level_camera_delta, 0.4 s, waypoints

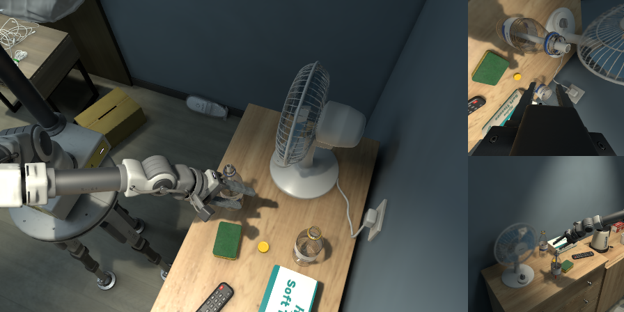R -11 830 352, 68 73 10, 66 -66 35, 41. Camera 1032, -3 87 49, 100 4 0

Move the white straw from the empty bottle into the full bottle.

R483456523454466492500
